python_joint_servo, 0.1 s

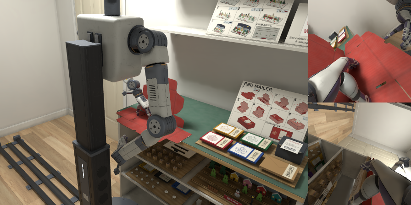R joints -10 24 -92 68 -113 -60 57, 139 -26 793, 94 1 -34, 0 100 3, 96, tips 15 -13 123, 21 105 124, 4 106 125, -12 107 122, -28 105 102. L joints 56 40 -114 99 -108 17 149, 342 76 875, 1 -3 -100, 0 100 -3, 96, tips 15 12 122, 21 -105 124, 4 -106 125, -13 -107 122, -28 -104 102. Torso joints 924. Base. Camera -675 -896 1590, 69 60 -40, 67 -74 4
right.servo_j([-0.176, 0.412, -1.598, 1.184, -1.976, -1.055, 0.994])
right.gripper.move(0.096)
right.move_thumb(0.015, -0.013, 0.123)
right.move_index(0.021, 0.105, 0.124)
right.move_middle(0.004, 0.106, 0.125)
right.move_ring(-0.012, 0.107, 0.122)
right.move_little(-0.028, 0.105, 0.102)
left.servo_j([0.982, 0.694, -1.990, 1.725, -1.877, 0.294, 2.597])
left.gripper.move(0.096)
left.move_thumb(0.015, 0.012, 0.122)
left.move_index(0.021, -0.105, 0.124)
left.move_middle(0.004, -0.106, 0.125)
left.move_ring(-0.013, -0.107, 0.122)
left.move_little(-0.028, -0.104, 0.102)
torso.move(0.924)
base.move(0.000, 0.000, 0.000)

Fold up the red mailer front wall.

right.servo_j([-0.174, 0.416, -1.597, 1.192, -1.973, -1.051, 0.995])
right.move_thumb(0.015, -0.012, 0.123)
right.move_ring(-0.013, 0.107, 0.122)
right.move_little(-0.028, 0.105, 0.101)
left.servo_j([0.972, 0.668, -1.993, 1.691, -1.885, 0.314, 2.612])
left.move_thumb(0.016, 0.008, 0.123)
left.move_index(0.021, -0.106, 0.124)
left.move_middle(0.002, -0.112, 0.126)
torso.move(0.923)
